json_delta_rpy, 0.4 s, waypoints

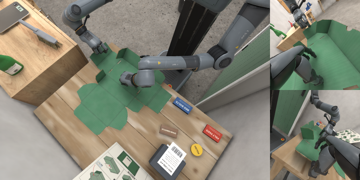R 511 -281 64, 0 14 -99, -3 99 14, 26, tips 17 17 107, 27 77 109, 6 44 75, -13 40 67. L 534 -28 18, 1 1 -100, -21 98 1, 46, tips 16 -5 124, 28 -91 124, 6 -44 72, -13 -41 64. Base. Camera 733 213 754, -24 -24 -94, -67 75 -2

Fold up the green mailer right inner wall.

{"right": {"position": {"x": 11.7, "y": -33.0, "z": -27.0}, "rotation": {"roll": 14.3, "pitch": 0.5, "yaw": -14.4}, "thumb": {"thumb_x": -0.2, "thumb_y": -0.9, "thumb_z": 0.6}, "index": {"index_x": -0.3, "index_y": -0.7, "index_z": -0.2}, "middle": {"middle_x": 0.0, "middle_y": -0.6, "middle_z": -0.3}, "ring": {"ring_x": 0.3, "ring_y": 0.2, "ring_z": 0.5}}, "left": {"position": {"x": -1.5, "y": 4.8, "z": -16.8}, "rotation": {"roll": 0.7, "pitch": 0.3, "yaw": 0.0}, "grip": 0.49, "thumb": {"thumb_x": 1.2, "thumb_y": -0.5, "thumb_z": -0.4}, "index": {"index_x": -0.1, "index_y": 2.0, "index_z": 0.4}, "middle": {"middle_x": 0.0, "middle_y": -0.4, "middle_z": 1.5}, "ring": {"ring_x": 0.0, "ring_y": 0.0, "ring_z": 0.2}}, "base": {"forward": 0.0, "left": 0.0, "turn_left": 0.1}}
